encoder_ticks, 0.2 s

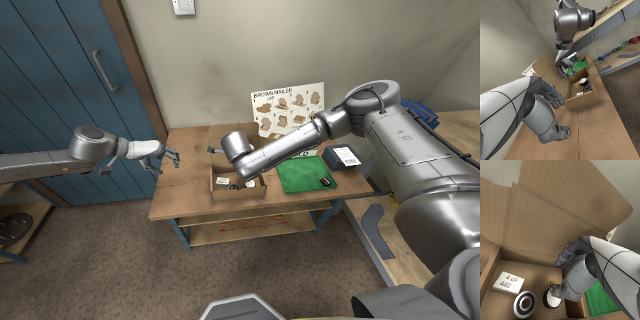R joints 81 42 -101 116 44 -85 131, 621 -99 117, 0 1 -100, 88 -47 0, 38, tips 14 24 134, 26 79 135, 7 78 135, -11 44 71. L joints 72 70 -97 98 -23 25 94, 606 178 176, 8 -25 -97, -30 92 -26, 46, tips 14 -20 134, 26 -82 135, 7 -82 135, -11 -43 72. Torso joints 665. Base. Head -9 46. Camera 136 -12 664, 68 -12 -72, -16 -99 0
2971,2522,895,3367,2544,1081,3538,38,14,24,134,26,79,135,7,78,135,-11,44,71,2863,2848,942,3159,1791,2337,3117,46,14,-20,134,26,-82,135,7,-82,135,-11,-43,72,665,0,0,2048,1940,2569

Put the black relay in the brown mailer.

2949,2590,899,3397,2559,1054,3576,39,14,23,134,26,78,135,7,78,136,-11,43,71,2859,2847,943,3157,1792,2336,3114,46,13,-20,134,26,-82,135,7,-82,135,-11,-43,72,667,0,0,2048,1940,2569
